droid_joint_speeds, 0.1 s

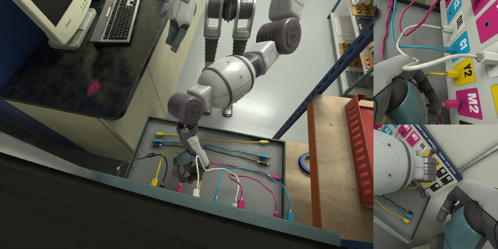R joints 98 50 -92 139 45 -106 84, 518 -172 1132, 4 -31 -95, 99 -9 7, 17, tips 24 32 133, 25 84 135, 8 55 93. L joints 59 -2 -50 59 5 -75 159, 905 -114 904, 68 -46 -57, -6 -81 59, 0, tips 26 -49 133, 28 -65 136, 9 -56 79. Torso joints 555. Base. Camera 1015 -30 1539, -45 -14 -88, -15 99 -7

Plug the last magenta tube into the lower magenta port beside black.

[0.00, 0.00, 0.00, 0.00, 0.00, 0.00, 0.00, 0.86, 0.000, 0.000, 0.000, 0.000, 0.000, 0.000, 0.000, 0.000, 0.000, -0.01, 0.00, 0.00, 0.01, -0.01, 0.00, 0.01, 1.00, 0.000, 0.000, 0.000, -0.001, -0.009, 0.010, 0.000, 0.000, 0.000, 0.000, 0.000, 0.000, 0.00]
